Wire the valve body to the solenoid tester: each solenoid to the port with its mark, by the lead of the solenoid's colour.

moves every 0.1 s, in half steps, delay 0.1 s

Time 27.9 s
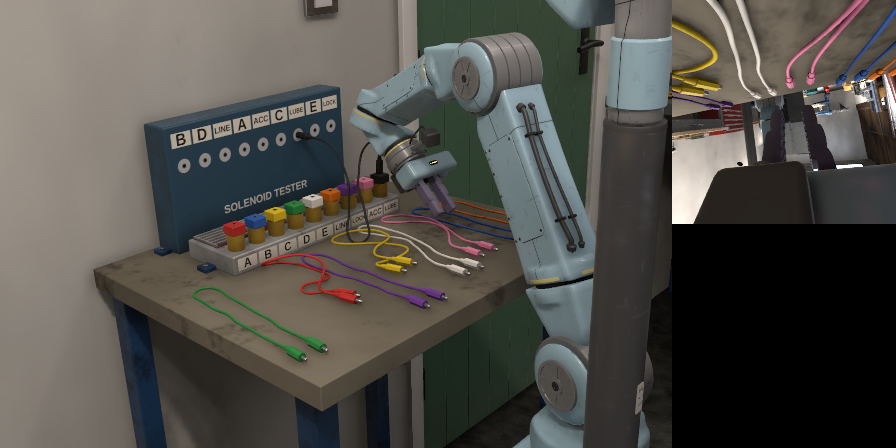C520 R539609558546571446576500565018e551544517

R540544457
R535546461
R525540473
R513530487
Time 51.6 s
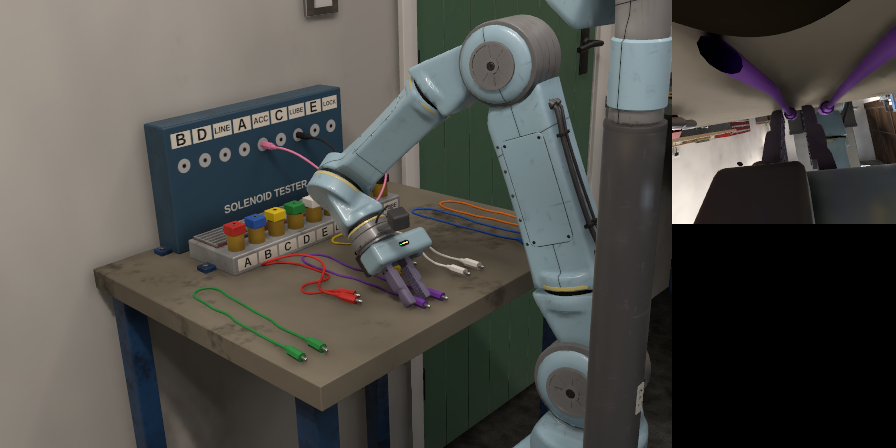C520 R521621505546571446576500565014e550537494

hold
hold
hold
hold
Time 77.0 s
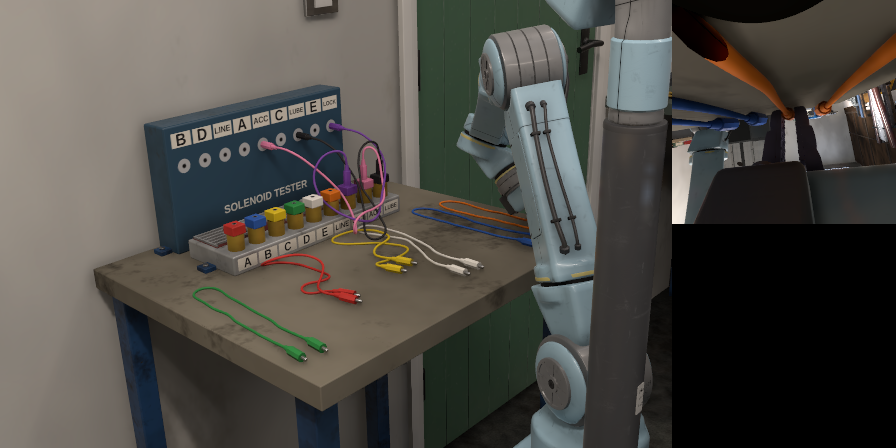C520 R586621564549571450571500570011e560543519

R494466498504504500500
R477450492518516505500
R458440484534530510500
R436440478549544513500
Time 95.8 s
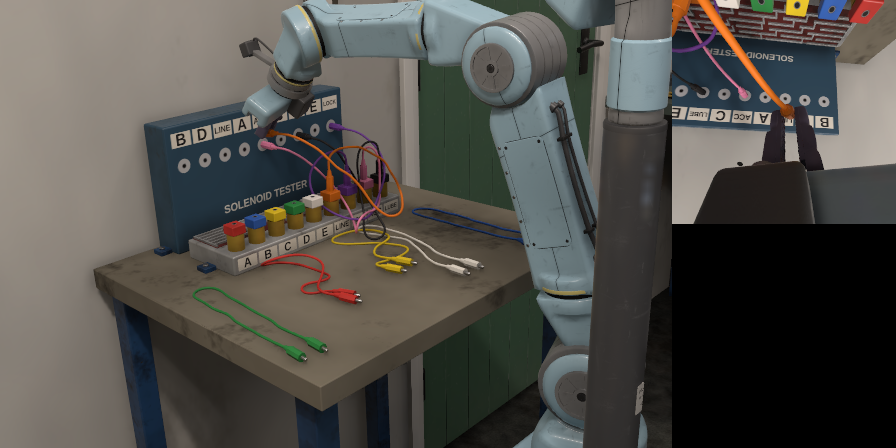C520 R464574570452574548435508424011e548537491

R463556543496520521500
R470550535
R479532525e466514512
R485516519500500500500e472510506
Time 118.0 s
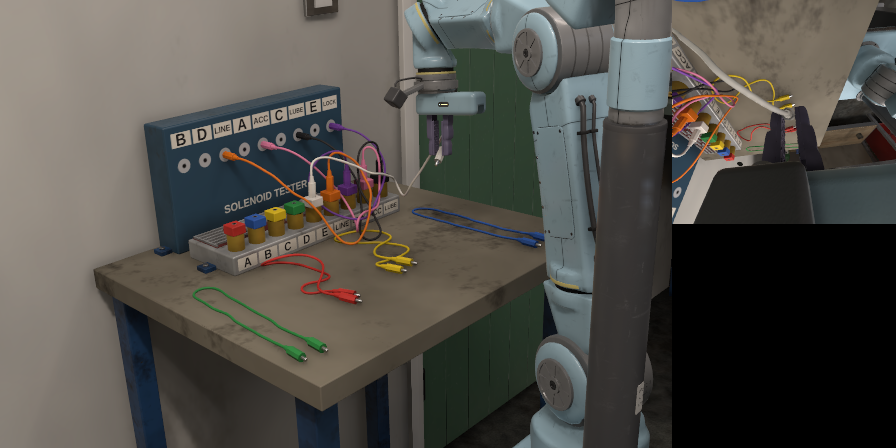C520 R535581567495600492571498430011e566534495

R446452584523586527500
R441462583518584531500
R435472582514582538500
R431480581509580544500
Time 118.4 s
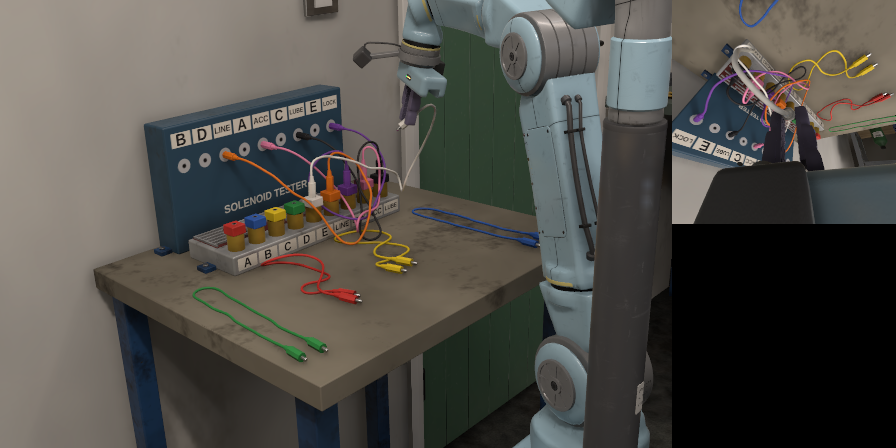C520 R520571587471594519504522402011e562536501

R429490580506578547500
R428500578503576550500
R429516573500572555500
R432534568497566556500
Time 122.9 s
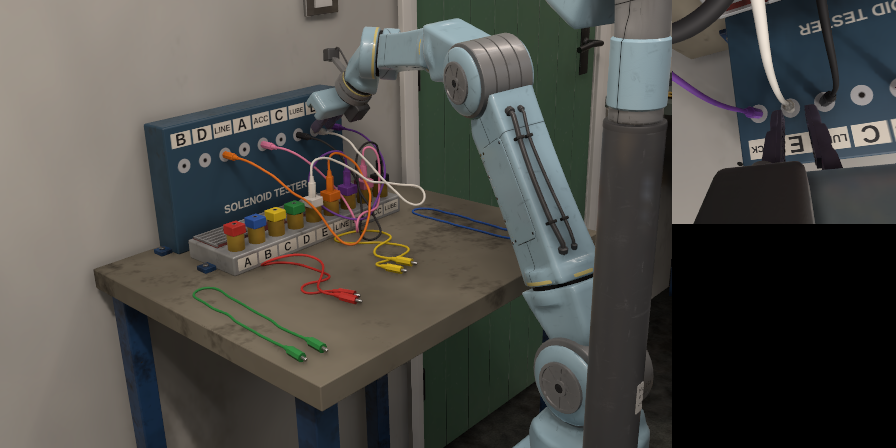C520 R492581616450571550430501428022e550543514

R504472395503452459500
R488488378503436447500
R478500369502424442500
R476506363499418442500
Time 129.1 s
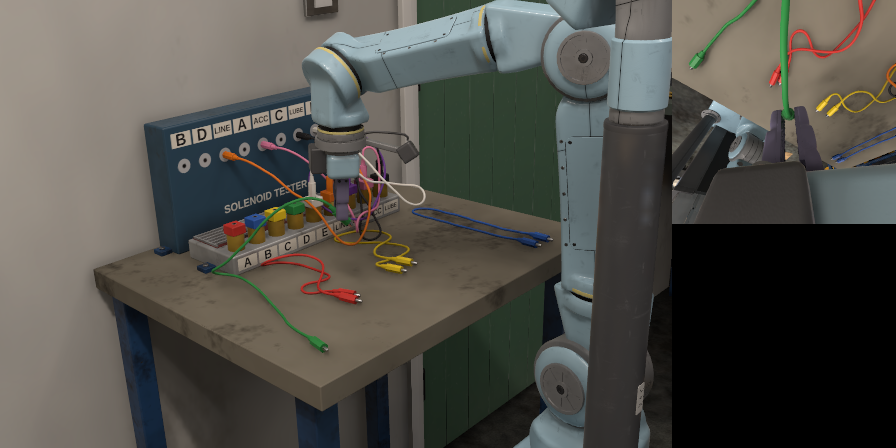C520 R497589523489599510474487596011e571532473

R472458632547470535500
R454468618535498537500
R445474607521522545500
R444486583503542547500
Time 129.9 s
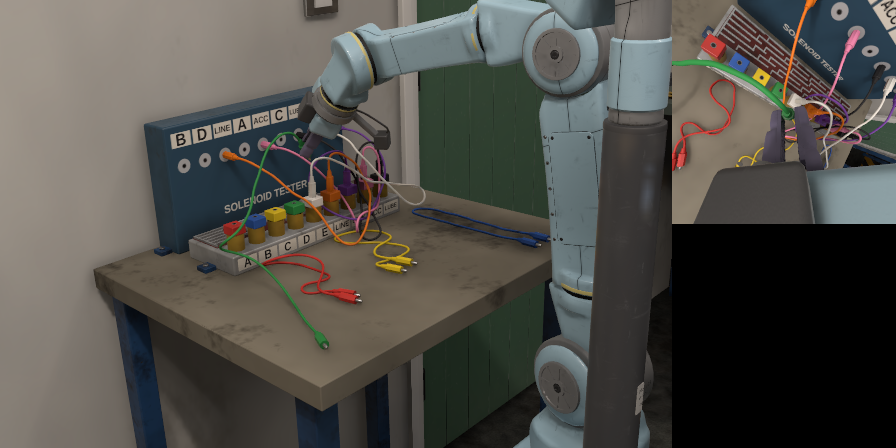C520 R481580563452574547519457588011e565533485

R477522528466562542500
R481530521462558540500
R488534518468546532500
R492528509481528519500
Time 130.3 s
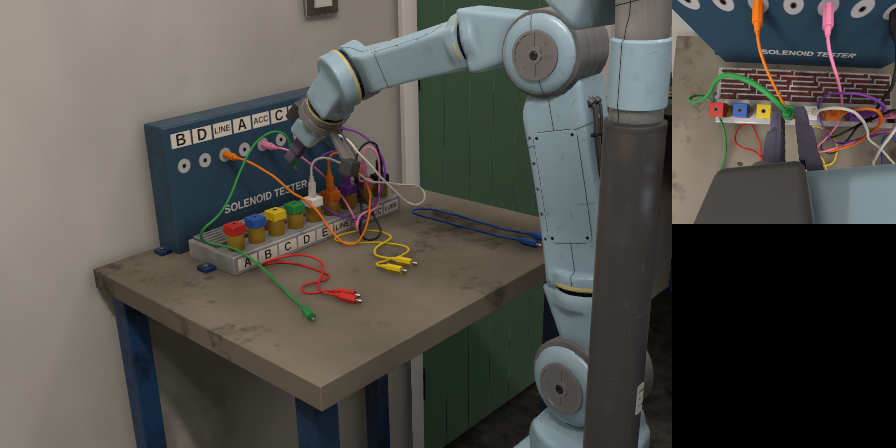C520 R477585569451571550565492576011e561534490

R498518503492512509500
R499508502496504502500
R500502500
hold
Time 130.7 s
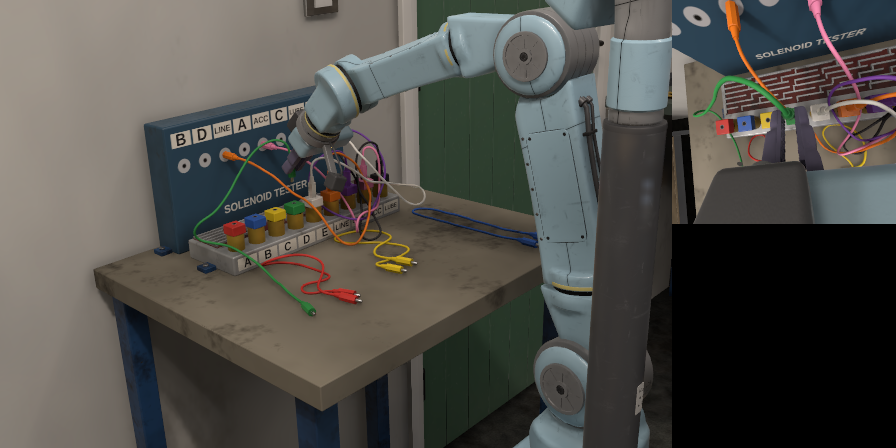C520 R476588569451572550571500570011e560534491

hold
hold
hold
hold
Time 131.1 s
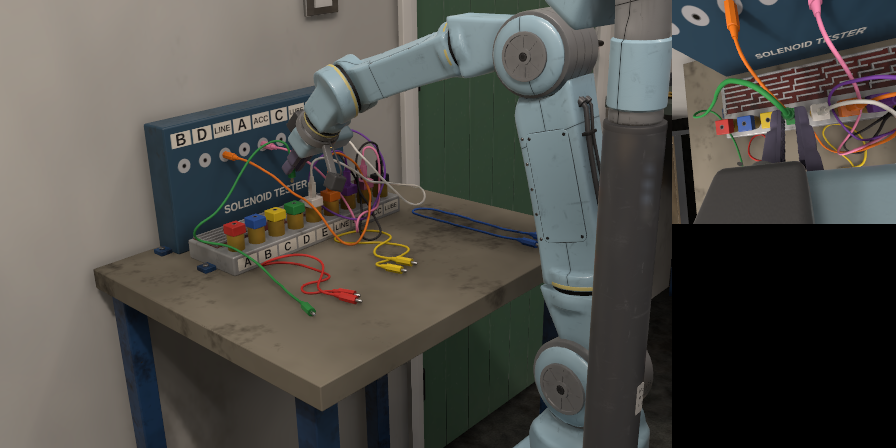C520 R476588569451572550571500570011e560534491

hold
hold
hold
hold
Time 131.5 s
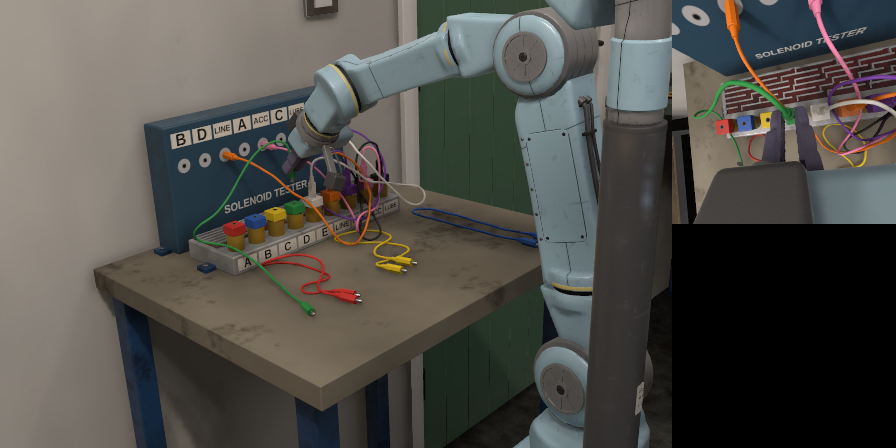C520 R476588569451572550571500570011e560534491

hold
hold
hold
R501500491
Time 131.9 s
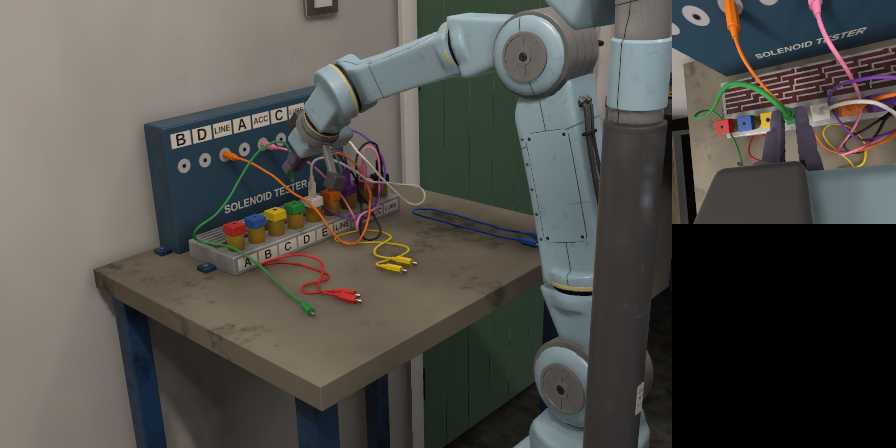C520 R476588569451572550571500570011e560534491

R501500477
R501506458
R500516448
R501530462
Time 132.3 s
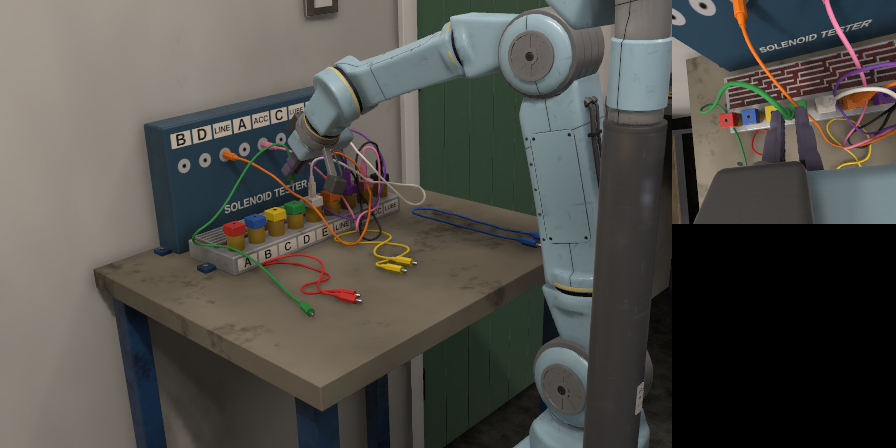C520 R476590562451571550571500570011e562533486

R500540486
R500534514
R500518533
R501506543
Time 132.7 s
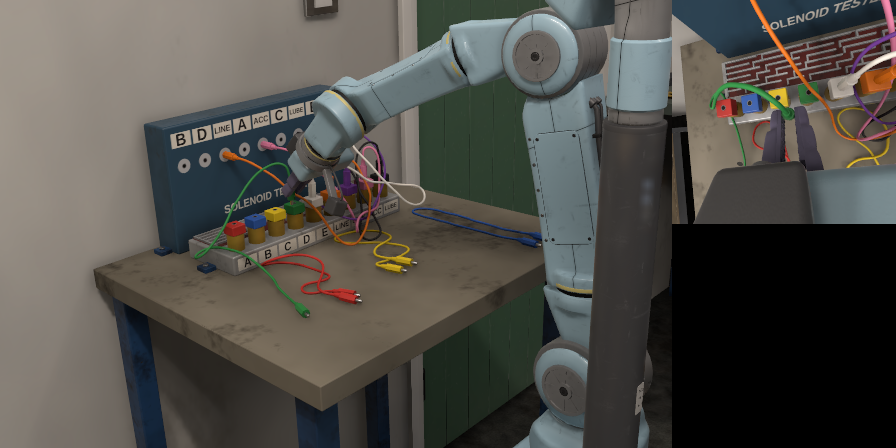C520 R476596562451572550571500570011e560534488

R500500540
R500498529
R499500516
hold
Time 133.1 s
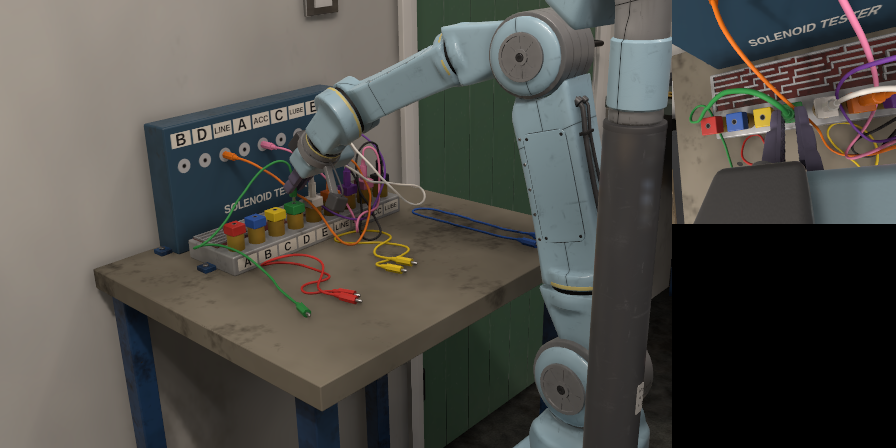C520 R476596569451572550571500570011e559535492

hold
hold
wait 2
R501500503
R498502506
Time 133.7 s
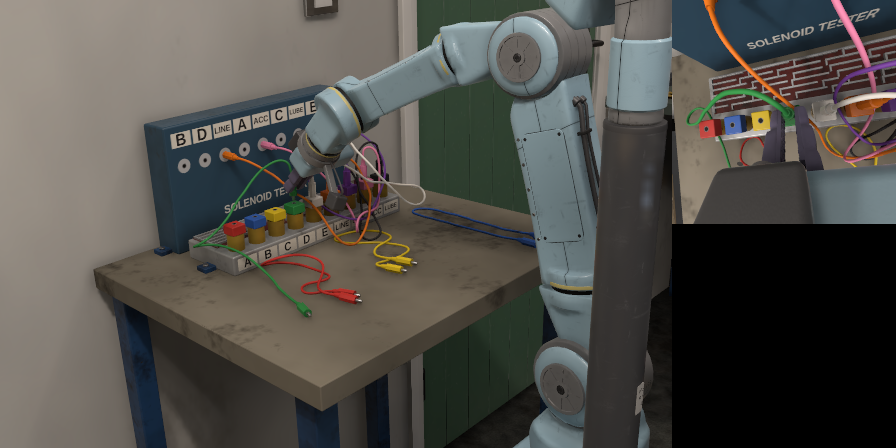C520 R476596570451572550571500570011e559535492

R494504517
R489504528
R487502535
R489500531
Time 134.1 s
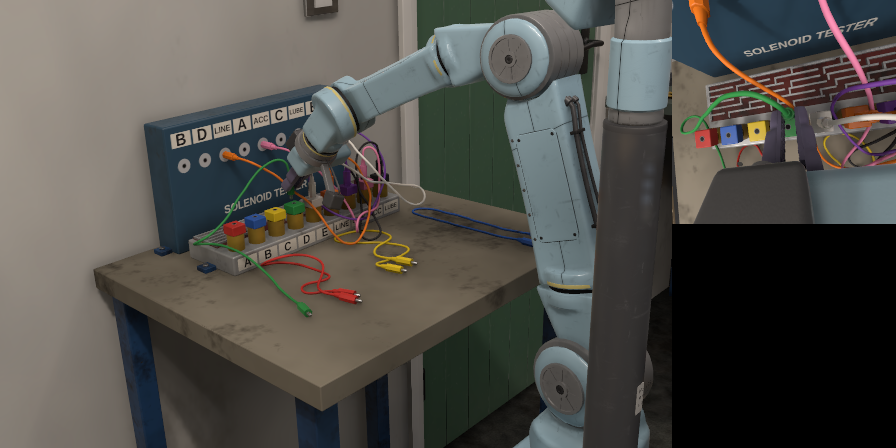C520 R474597576451572550571500570011e556536497

R497498512
R505498489502500501500
R510496470
R514498464
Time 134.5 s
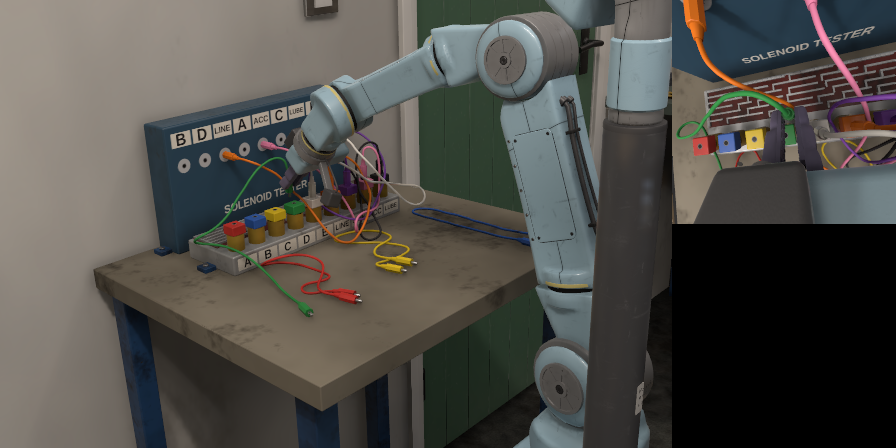C520 R475597574451571550571500570011e557536496

R511498472
R505498484
R502500494
hold
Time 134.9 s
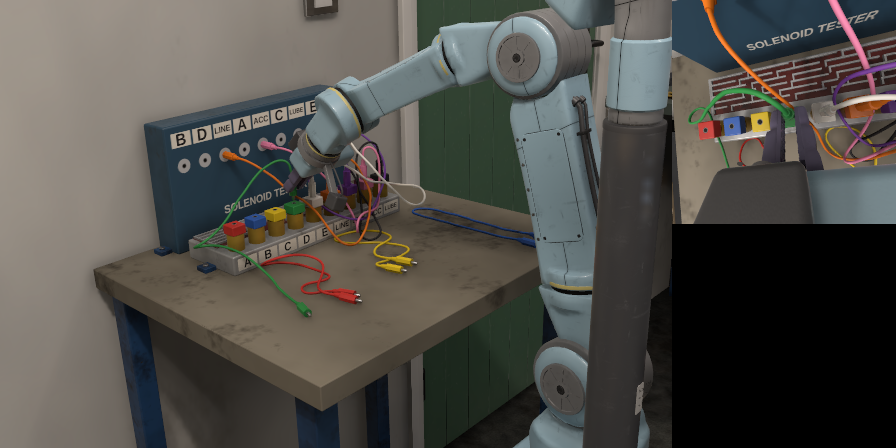C520 R476596570451571550571500570011e559535492

R500500500
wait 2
R500506500
R498512499
R498516499
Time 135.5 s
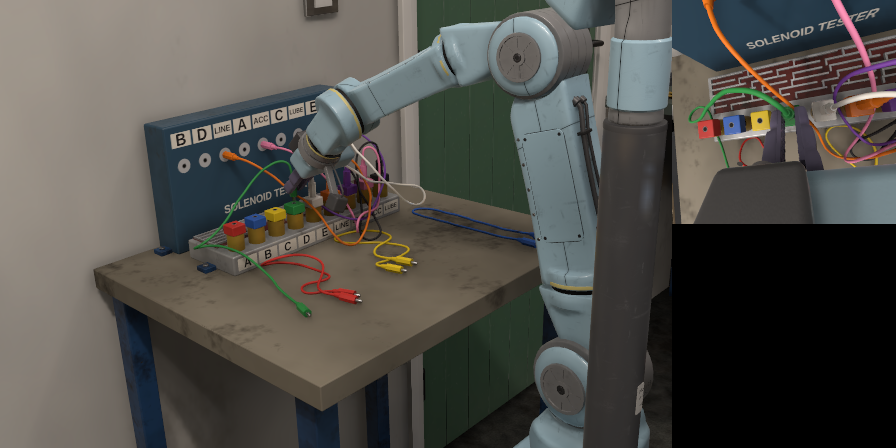C520 R476598569451571550571500570011e558535492

R500516500
R499520502
R499524502
R499526502
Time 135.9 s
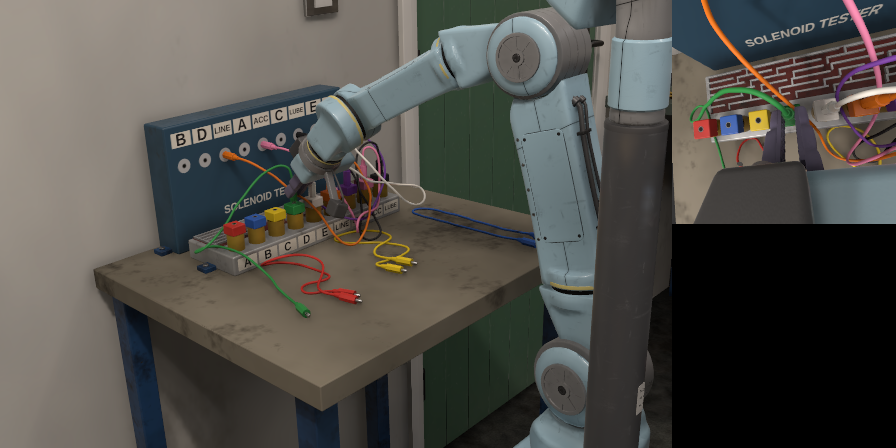C520 R476599569450570551571500570011e558535492

R499526502
R499520502
R499508502
R499504502
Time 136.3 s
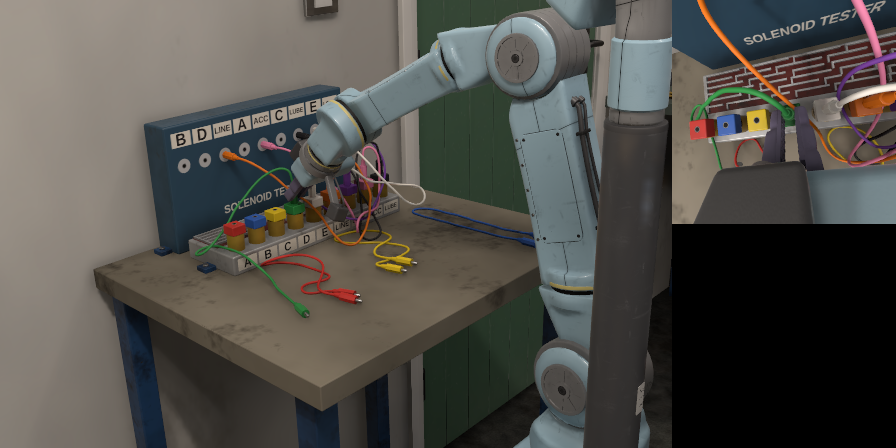C520 R476600569450570551571499570011e558535493

R499500502
hold
hold
hold
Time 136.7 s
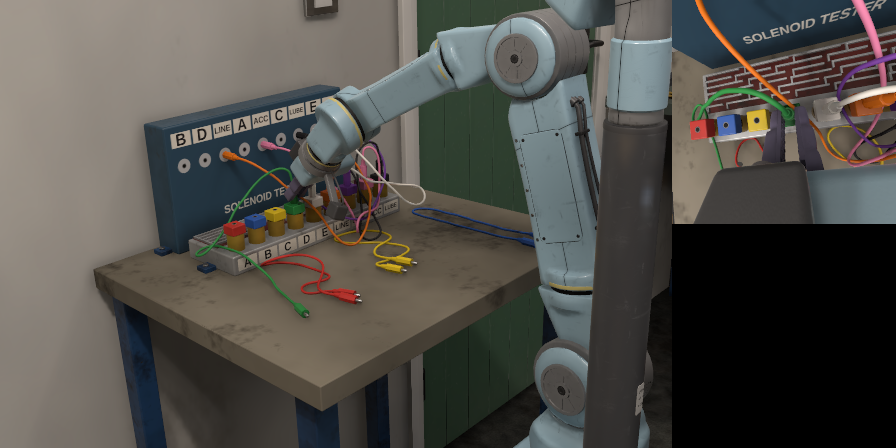C520 R476600569451571550571500570011e558535493

hold
R499500502500500500510
hold
hold
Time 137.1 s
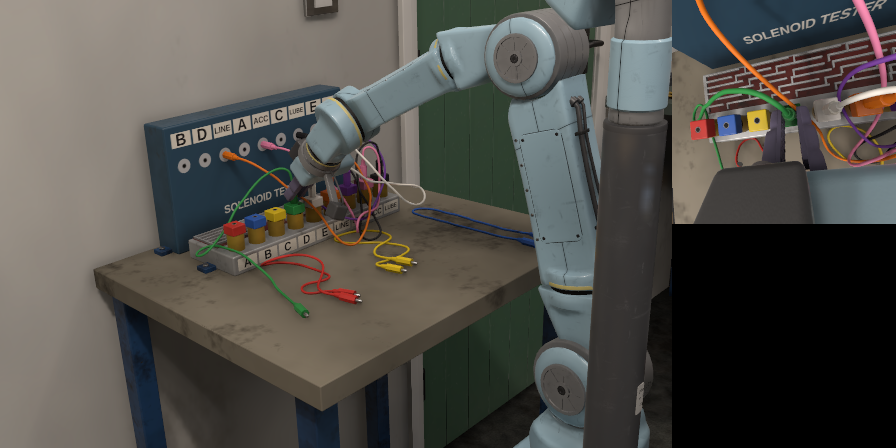C520 R476600569451571550571500570021e558535493

R502500501
hold
hold
R503498499
R504496498
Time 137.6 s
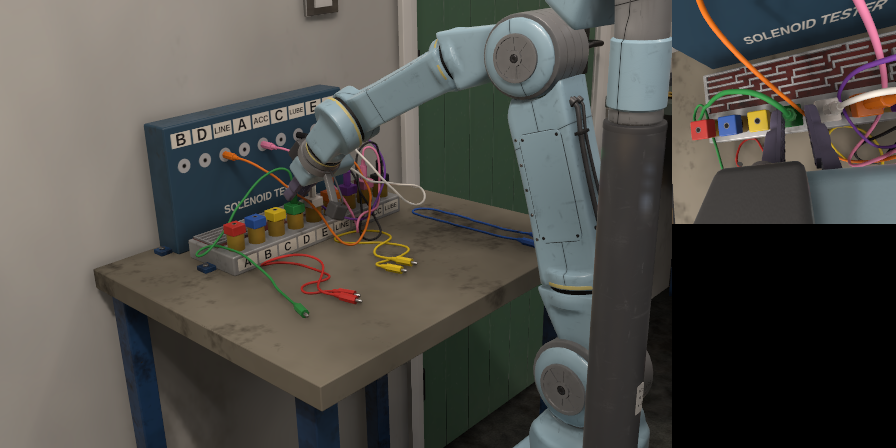C520 R476600569451571550571500570021e558535493

R510484488498500499500
R517472473495502497500
R520468451482502491500
R516476434469502482500
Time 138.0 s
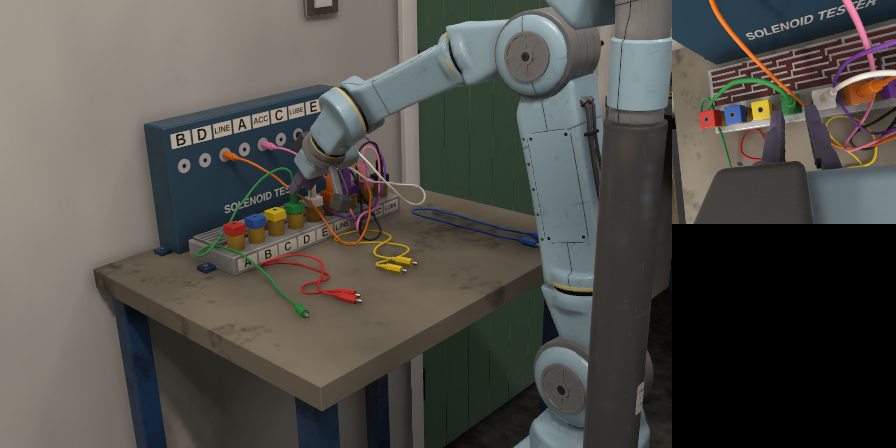C520 R479595563453575546572502569021e561534488

R507492431457504475500
R497508431450506470500
R492518435445506467500
R490518434445506467500
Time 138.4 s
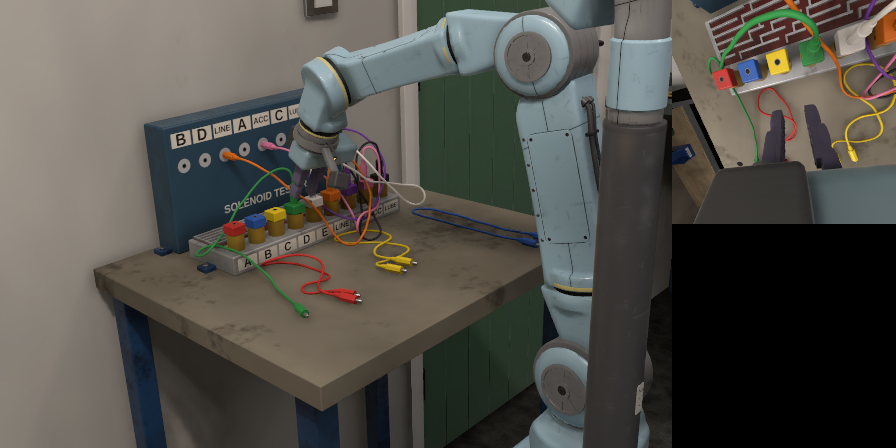C520 R479595549472594518576511564021e558535491

R489522433444506461500
R488522430445506460500
R488522430444508457500
R487522428442508453500
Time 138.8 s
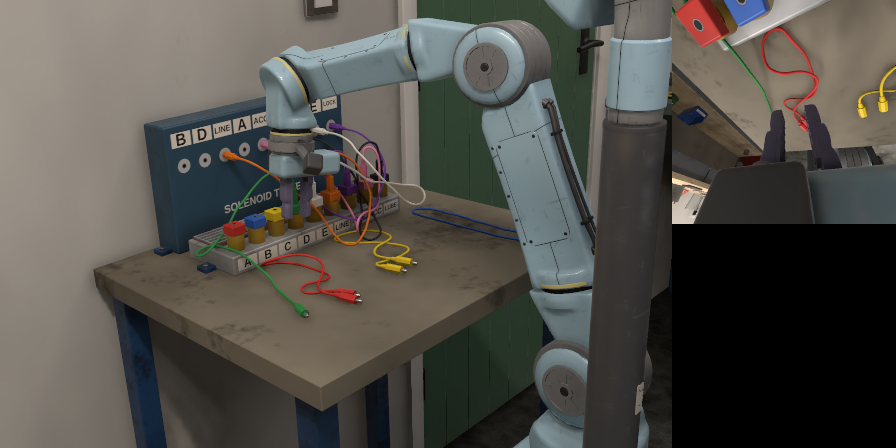C520 R477599534499598479583512554021e546540502

R486524426442508450500
R488524426446506451500e434548558
R492524431453506455500
R497520453467504469500
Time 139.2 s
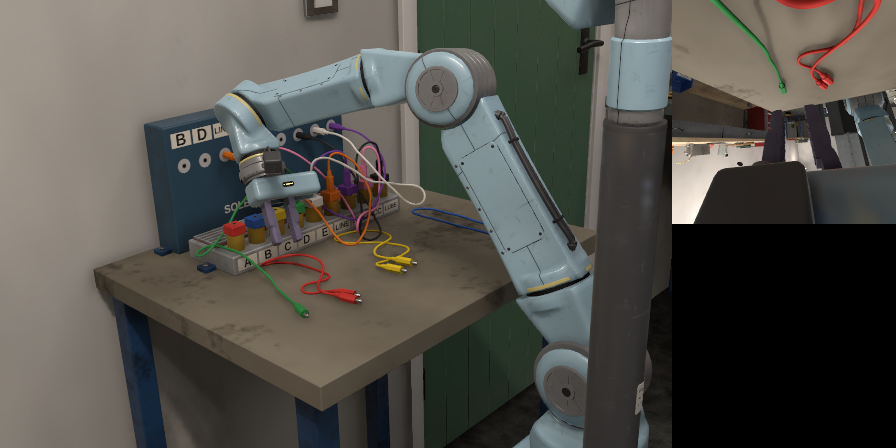C520 R475604519527578443589503546021e532549513

R500514471484500485500
R501508487494500494500
R500506496
hold
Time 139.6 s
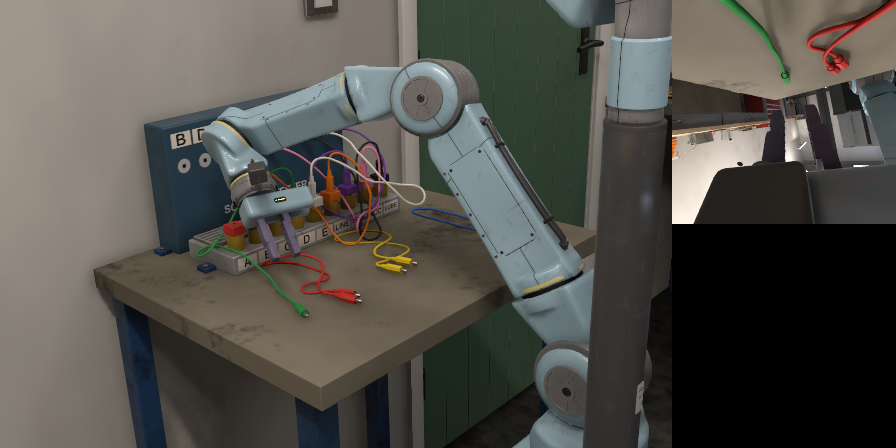C520 R475606515532571437589500545021e530551514

hold
hold
R502504497500500500497
R505510489502500501500
R511524472505502503500
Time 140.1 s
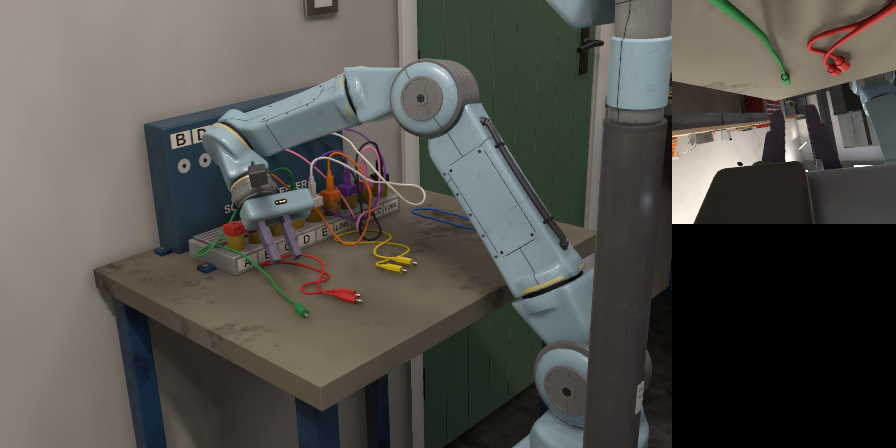C520 R475608514532571438589500545018e530551513

R517540456508502505500
R519548453511502505500
R516548460509502504500
R513540473
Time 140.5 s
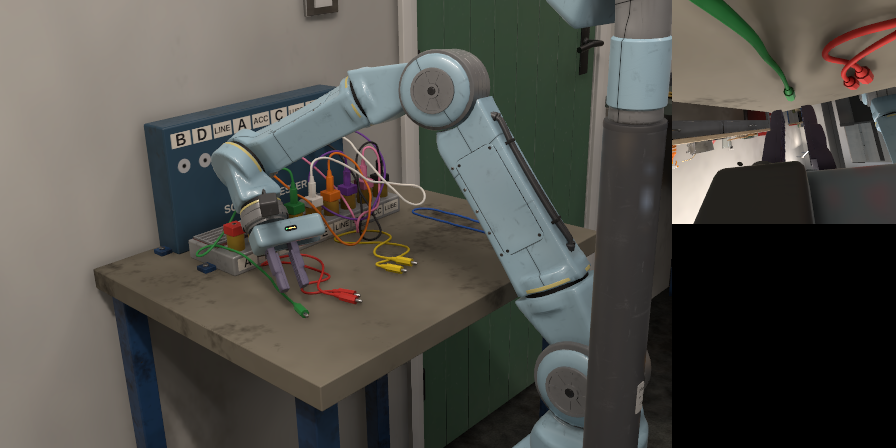C520 R478617505529576442590500544018e533546506

R509530487502500501500
R505518496
hold
R500502500
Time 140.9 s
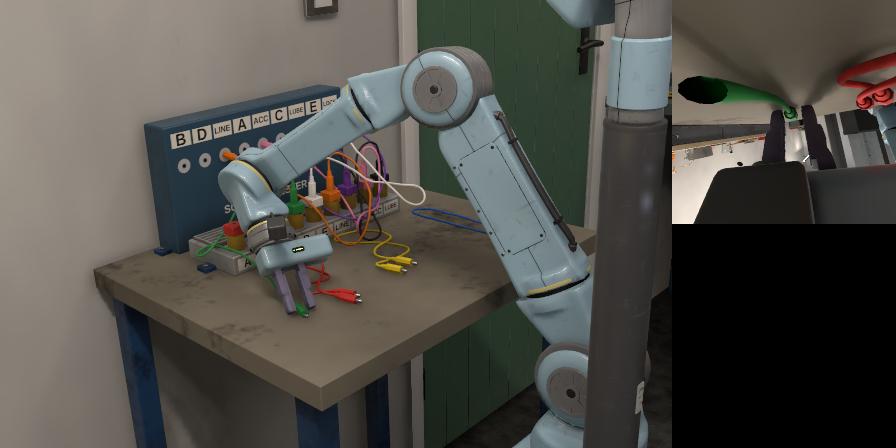C520 R480621503528577443590500544018e533546506

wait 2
R500502500500500500491
R500502500500500500491
R500502500500500500491
R500502500500500500488
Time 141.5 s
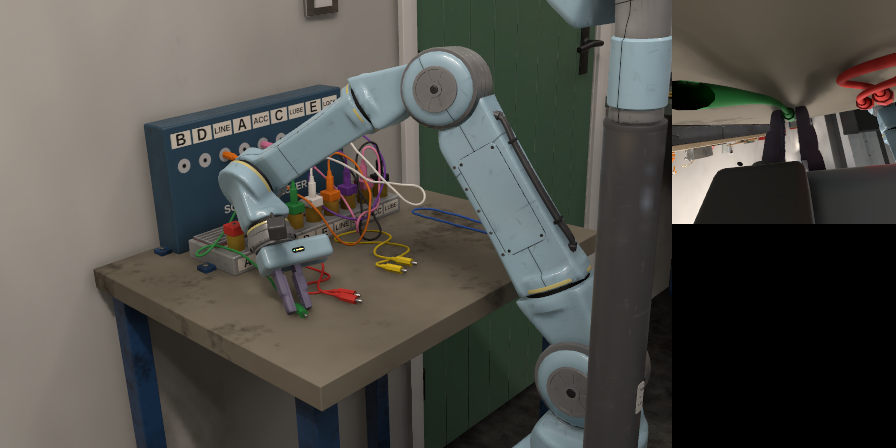C520 R480621503528577442590500544012e533546506

hold
hold
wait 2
R500500500
R500496500
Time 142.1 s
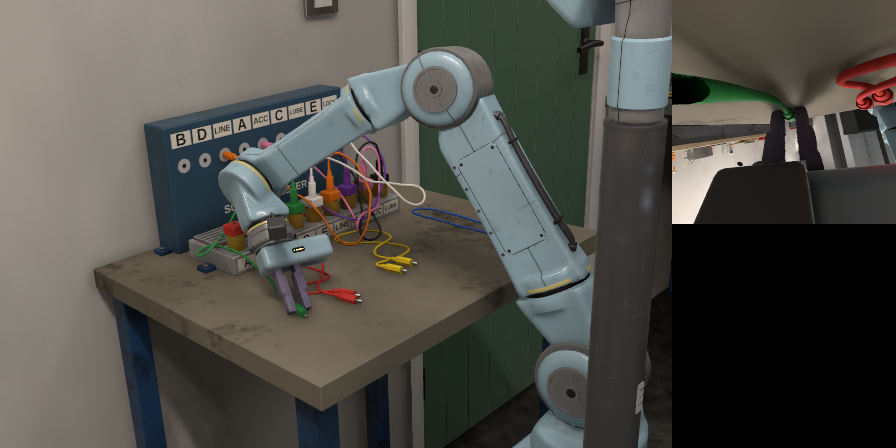C520 R480621503528577442590500544011e533546506

R499480502500502500500
R500462504503506499500
R501446513512520496500
R503432525523538494500
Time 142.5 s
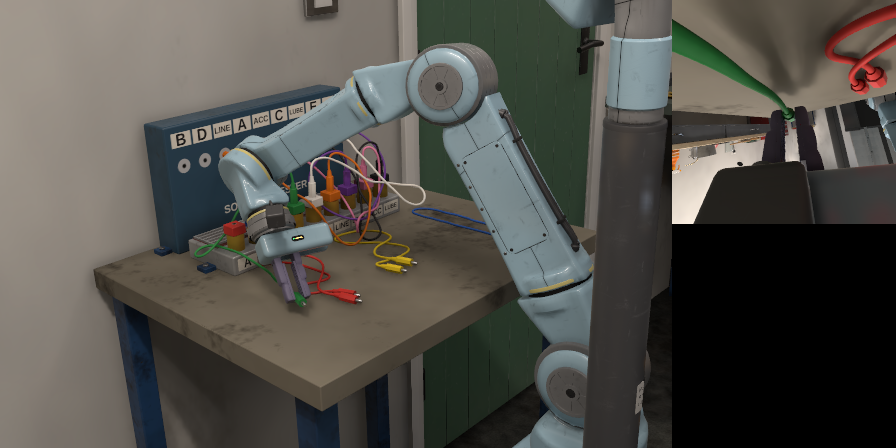C520 R480614505525579444593497538011e536544503

R503422540535558490500
R503422550544574488500
R501420560546586487500
R499424564541588491500
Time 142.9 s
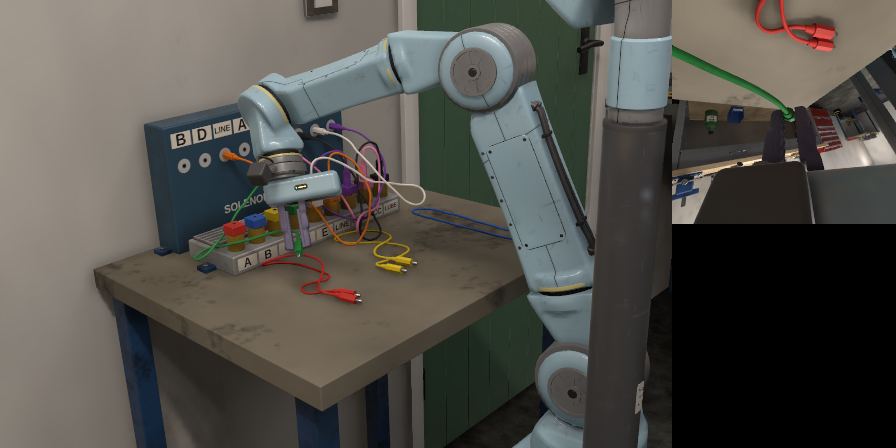C520 R481597515507592461598486484011e546538494

R492426571538592496500
R487430572533594505500
R480434575528594511500
R476438575526592515500
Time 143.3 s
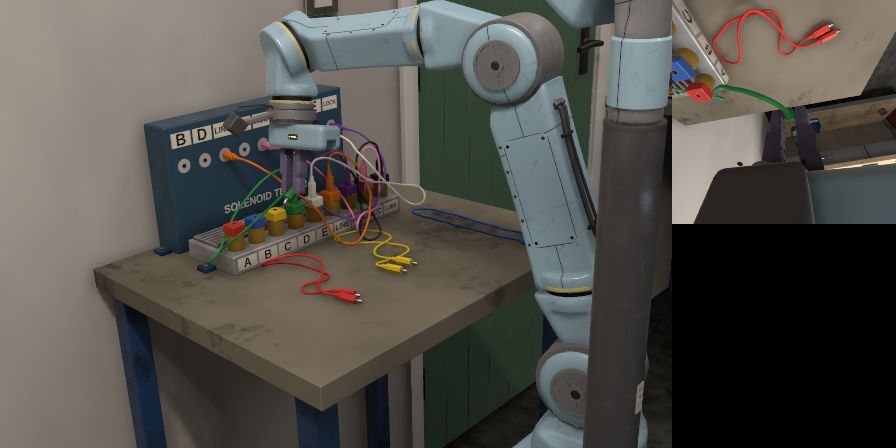C520 R478580533484598491556501417011e551536490

R471448574520592520500
R466460571515588524500
R461470568511584531500
R453482565509582537500
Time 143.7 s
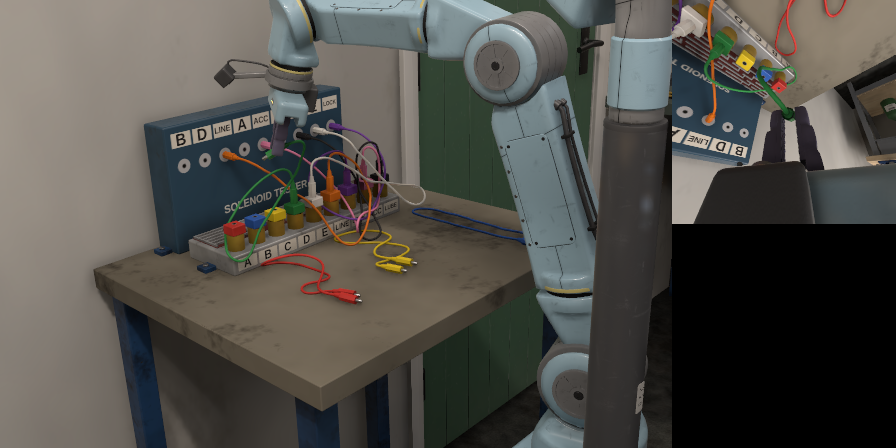C520 R471571546470594514500515401011e550536490

R453494562507578538500e479506489
R446508561503572540500
R443522556502566542500
R444540557499556538500
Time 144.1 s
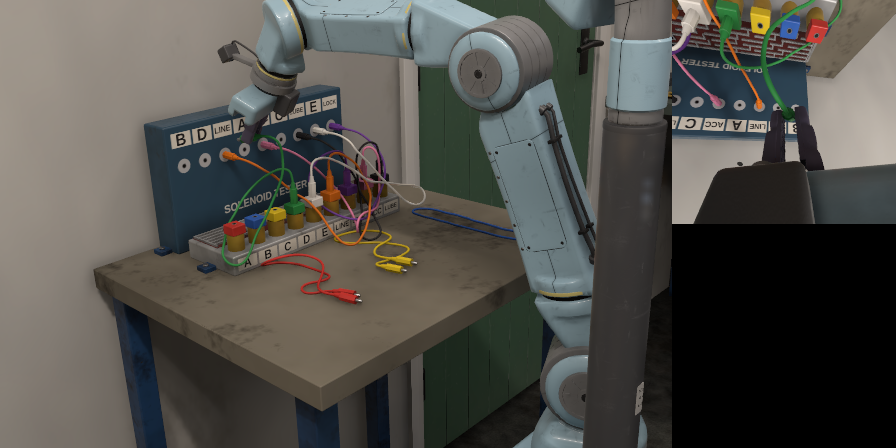C520 R461572560458582537445509417011e545537489

R447556549500540529500
R455560540501524517500
R469550530500510507500
R479534522e470514507
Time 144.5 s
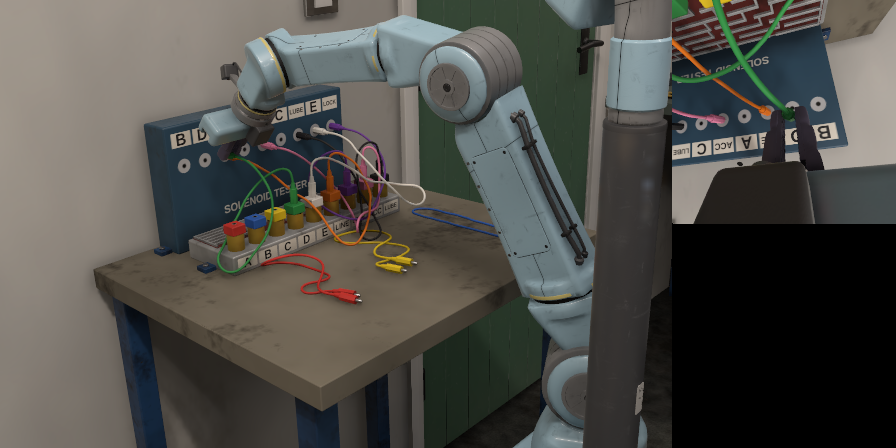C520 R451583570455576547428500430011e536541492

R486520515e476510501
R492506505e485506497
R496502502e493504496
hold
